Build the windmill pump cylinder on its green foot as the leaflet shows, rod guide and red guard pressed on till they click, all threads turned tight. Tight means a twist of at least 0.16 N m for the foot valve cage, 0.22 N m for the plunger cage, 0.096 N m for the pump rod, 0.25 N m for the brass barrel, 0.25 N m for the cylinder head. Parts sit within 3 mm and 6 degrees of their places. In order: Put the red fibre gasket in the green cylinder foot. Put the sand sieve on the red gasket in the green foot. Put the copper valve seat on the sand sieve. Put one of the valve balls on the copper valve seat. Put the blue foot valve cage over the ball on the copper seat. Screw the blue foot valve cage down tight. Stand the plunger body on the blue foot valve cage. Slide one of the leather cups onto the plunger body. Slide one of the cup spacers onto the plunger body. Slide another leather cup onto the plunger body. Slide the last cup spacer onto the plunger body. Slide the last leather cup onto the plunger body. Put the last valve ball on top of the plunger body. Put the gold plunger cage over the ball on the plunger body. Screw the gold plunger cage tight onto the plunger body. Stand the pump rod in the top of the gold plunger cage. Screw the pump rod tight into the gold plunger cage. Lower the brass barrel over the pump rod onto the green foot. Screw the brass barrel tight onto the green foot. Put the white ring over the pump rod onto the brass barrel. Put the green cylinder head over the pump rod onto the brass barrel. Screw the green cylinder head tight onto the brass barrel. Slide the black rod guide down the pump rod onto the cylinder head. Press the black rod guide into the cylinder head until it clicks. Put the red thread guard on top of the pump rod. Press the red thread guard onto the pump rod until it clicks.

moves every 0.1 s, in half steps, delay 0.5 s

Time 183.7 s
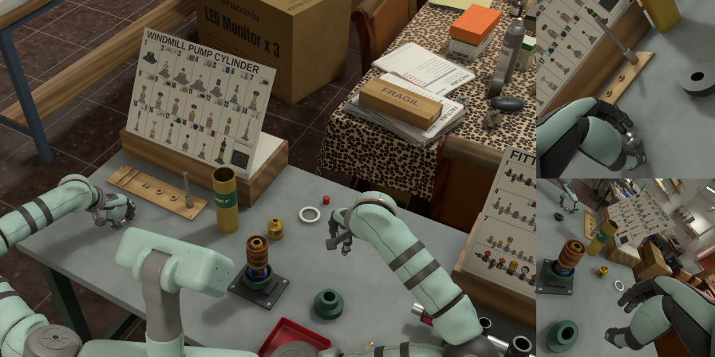C544 R537742457500600500474500597033t513517604i520562606m505562605e584729381 L402799525500600500439500421034t513484605i520438605m505438605e341751450

L500486498t500493498i500504499m500504498
L500476498m500504499
L502474494t500494499
L509470491
L532460480
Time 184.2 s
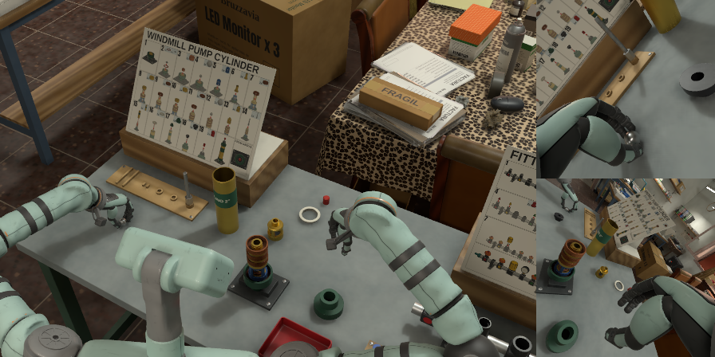C544 R537742457500600500474500597033t513517604i520562606m505562605e584729381 L402799525500600500439500421018t513475604i520445605m505446605e341751450

L559452467
L580444454
L590440447
L597442443
L597444443
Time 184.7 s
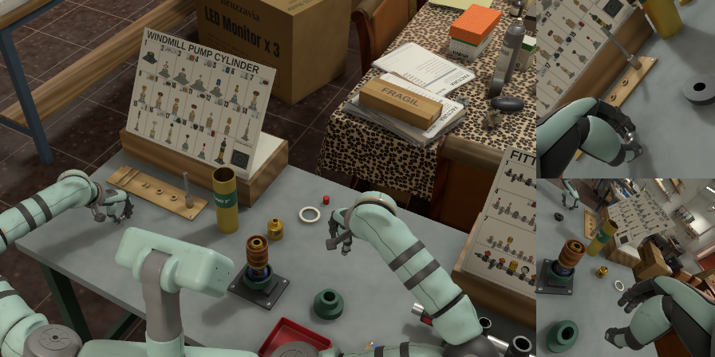C544 R537742457500600500474500597033t513517604i520562606m505562605e584729381 L403793525500600500439500421017t513475604i520446605m505446605e341749450

L597446443
L599448442
L599450442e570454532
L599450442e576452528
L599450442
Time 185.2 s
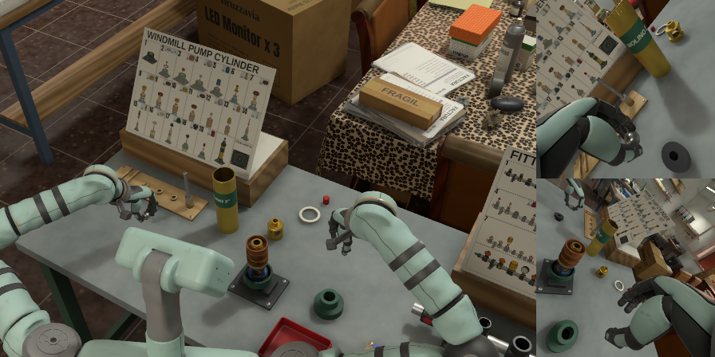C544 R537742457500600500474500597033t513517604i520562606m505562605e584729381 L425779512500600501439500421017t513475605i520446605m505446605e347742455

L597454442
L599454442
L599456442
L597460442
L593464443
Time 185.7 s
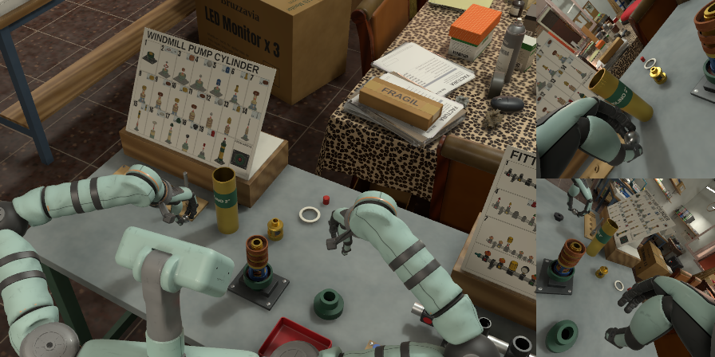C544 R537742457500600500474500597033t513517604i520562606m505562605e584729381 L452765497499600500439500421017t513475605i520446605m505446605e365730464

L574476454
L549490470
L523498486
L504502494
L498510498
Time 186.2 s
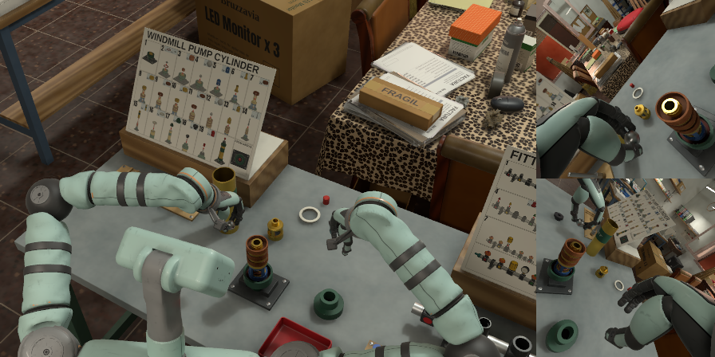C544 R538742457500600500474500597033t513517604i520562606m505562605e584729381 L481754481499600500439499421017t513475605i520446605m505446605e392717465

L496518498
L498512498
hold
hold
L496496498
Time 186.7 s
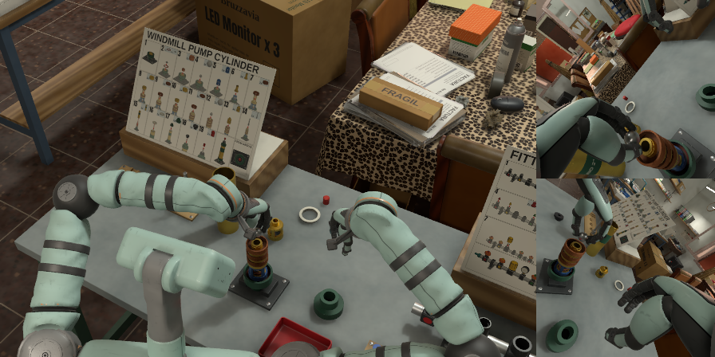C544 R537742457500600500474500597033t513517604i520562606m505562605e584729381 L493752474500600500439500421017t513475605i520446605m505446605e404713463

Lt501493498
L494496498
L494498496
L496504496
L496510498
L496510498
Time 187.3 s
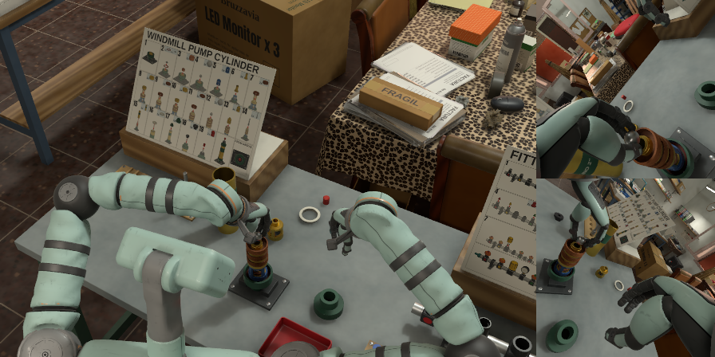C544 R537742457500600500474500597033t513517604i520562606m505562605e584729381 L493755474500600500439500421017t513475605i520446605m505446605e404714464

L498506498
hold
hold
hold
hold
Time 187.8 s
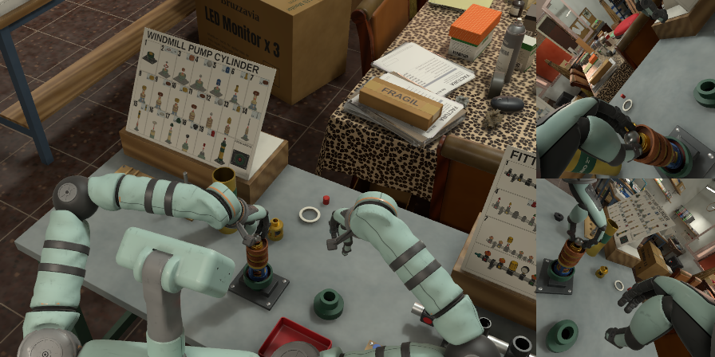C544 R537742457500600500474500597033t513517604i520562606m505562605e584729381 L493757473500600500439500421016t513475604i520446605m505446605e404715464

hold
L494498498
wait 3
R501468508500494500500 Lt501497499i499502499m500502499
R504436522500486500500 L498494498t499500500i500501500m500501500
R514422551500478500500 L498484500t500501500i500499500m500499500
